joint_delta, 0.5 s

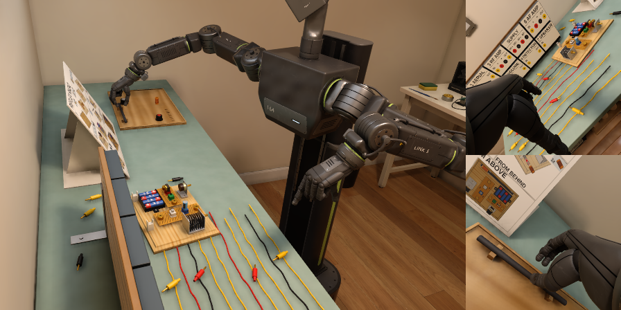R joints 56 100 -76 82 101 -34 -4, 404 -648 62, 0 0 -100, 96 -28 0, 20, tips 13 23 105, 20 55 106, 5 56 105, -8 34 55, -18 33 50. L joints 126 104 -109 130 92 -70 2, 379 360 182, 0 0 -100, -91 42 0, 60, tips 13 11 103, 13 -88 104, 5 -36 62, -9 -33 56, -18 -33 51. Torso joints 647. Base. Camera 1000 785 679, -57 -67 -48, -78 62 8

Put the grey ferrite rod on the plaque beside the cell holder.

R493496490501499517504499t500500500i500500500m500500500r500500500l500500500 L500500500500500500500501t501499500i500499500m500500501r500500500l500500500 B500500500
